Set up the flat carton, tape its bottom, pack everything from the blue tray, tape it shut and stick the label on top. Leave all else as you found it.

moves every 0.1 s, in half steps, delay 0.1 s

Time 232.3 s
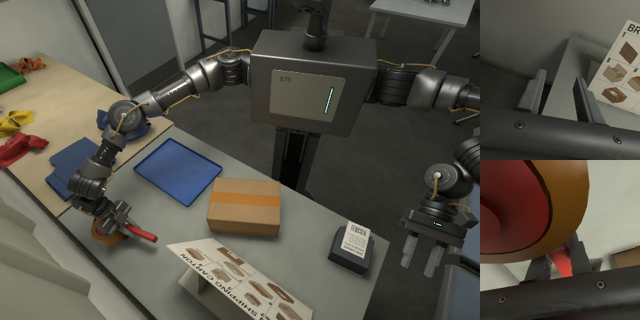C551 R392723342544588482539500592022e407631396 L591656285463558427411500546037e679598340

R498544500500502502533
R498520500
R500508500500500502500
L500500500
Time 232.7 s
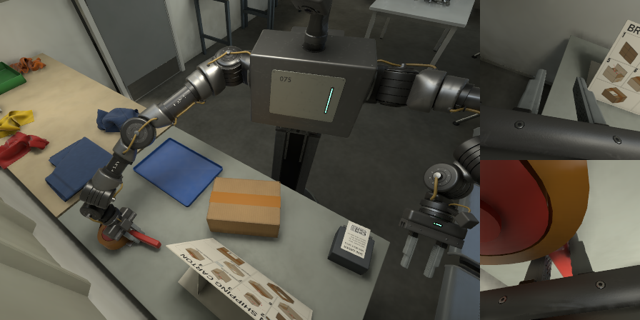C551 R392734342543588481540500592027e412641392 L592656285463558427411500546037e679598339

hold
hold
hold
hold
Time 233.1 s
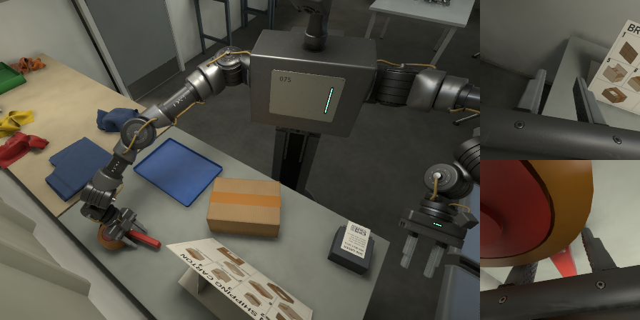C551 R392734342543588481540500592055e412641392 L591656285463558427411500546037e679598340

hold
hold
hold
hold
R498498502
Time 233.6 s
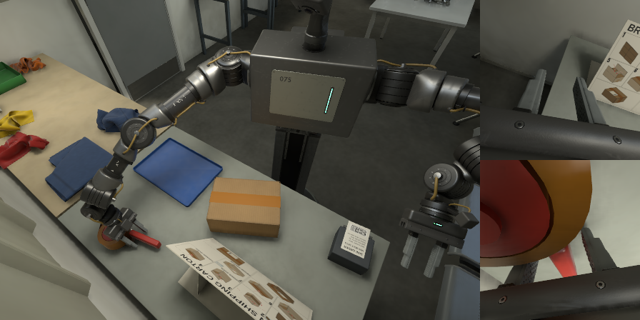C551 R392734342543588481540500592055e412641392 L592656285463558427411500546037e679598340

hold
hold
hold
R481460508 L498514504507492511497
R462416518 L495530506512482523500
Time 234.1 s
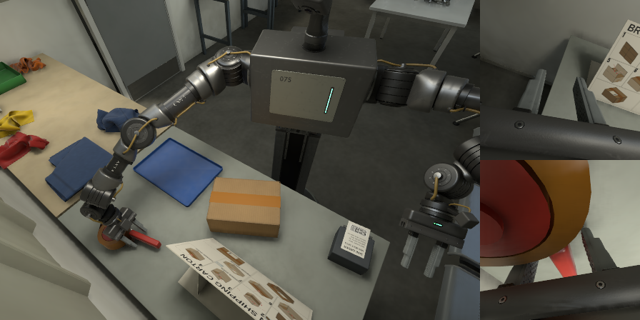C551 R391734342543588481540500592055e412641392 L592656285463558427411500546037e679598340

R454388519494496503500 L495538508515478530500
R464386516489488507500 L495536510515478528500
R481378508476476516500 L495536510517478528500
R496372500463464524500 L493538509517478530500
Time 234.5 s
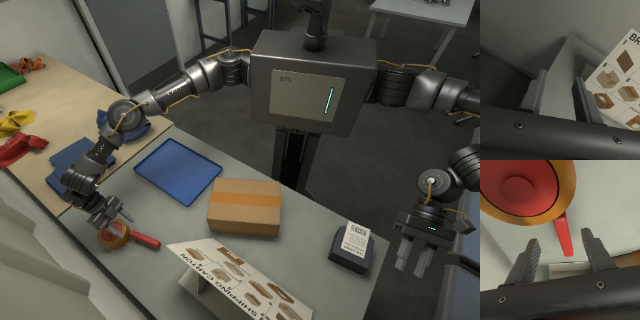C551 R383715345542588479537505593055e405626398 L590663286462558427407480532034e679602338

R504366496457458530500 L493536507515478530500
R505362492456456532500 L495536510515478528497
R507364493460458534500 L495536508515480528497
R509370491462458536500e491462582 L493538507515480528500
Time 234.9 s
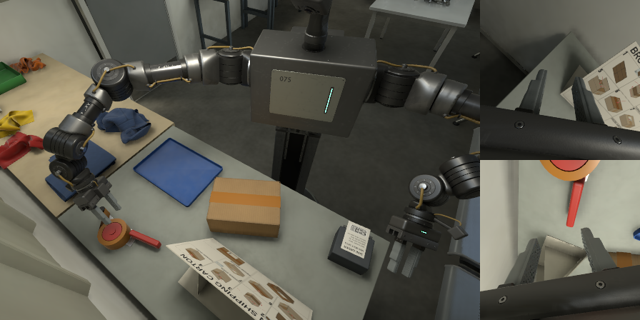C551 R383688345532588464506536593055e396607421 L589671288462558428410458514034e678608337

R515378490463460540500e494478576 L493538505515478528500e496528498
R523388490465460543500 L493536507517478528500e496526496
R539406488469462543500 L493536509515480528500e500528498
R556420486469462545500 L493536509515480530500
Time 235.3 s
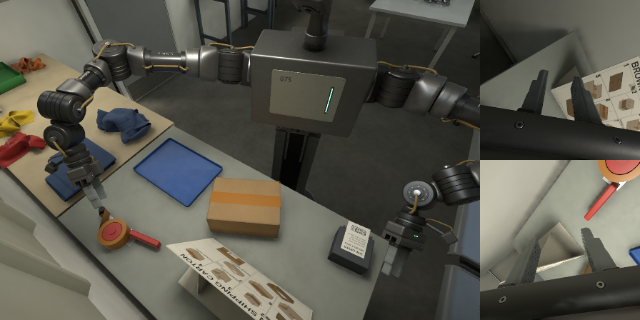C551 R386662343521583449468555577055e394601437 L588679289461558428420440495031e678614336

R574440482471462547500 L495536508515478528500
R589456479472464551500 L495536506517478528497
R601476477476466552500 L493536507517480528497
R611488476476466554500 L493538507517480528500
